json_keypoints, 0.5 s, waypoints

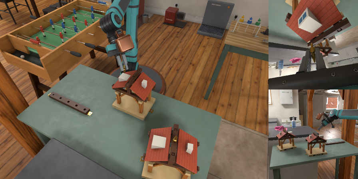R 432 368 264, 25 67 -70, -94 34 -1, 13. Camera 879 903 825, -49 -50 -71, -72 70 0
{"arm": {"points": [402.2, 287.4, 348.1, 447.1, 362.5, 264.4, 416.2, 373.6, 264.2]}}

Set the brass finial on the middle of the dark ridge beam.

{"arm": {"points": [383.9, 319.0, 341.9, 412.0, 401.2, 258.6, 392.2, 405.6, 258.6]}}
